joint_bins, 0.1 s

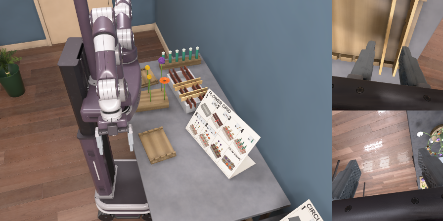R joints 82 -18 16 121 0 41 0, 101 -497 575, 5 -35 -94, 99 14 0, 94. L joints 95 70 18 94 0 -1 19, 32 526 105, 0 0 -100, -92 -40 0, 40. Torso joints 889. Base. Camera 276 -1140 1442, 0 69 -72, 100 0 0

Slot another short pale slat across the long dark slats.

128 128 128 128 128 128 128 255 128 128 128 128 129 128 127 108 128 128 128 128
